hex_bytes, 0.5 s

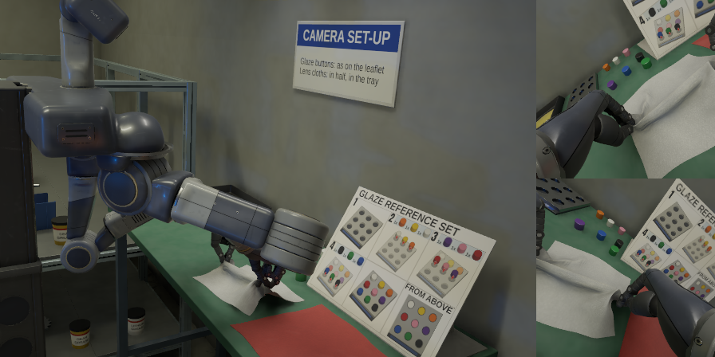R 18 566 1122, -1 100 8, 85 -3 52, 0, tips 12 60 118, 22 42 122, 6 67 123, -10 43 56, -22 42 51. L -83 581 1297, 8 100 -5, -85 4 -52, 0, tips 15 -39 123, 24 -47 125, 6 -45 124, -10 -41 57, -22 -41 52. Base. Camera 627, 2 26 97, 100 -6 0

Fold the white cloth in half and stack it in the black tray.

8057FE7437D48077FAFFF80080080080080080080080080080080080080080080082A7BE6968267FC802FFF8037ED7F88008008008008008007F47F17F37FC7F47F9800800800
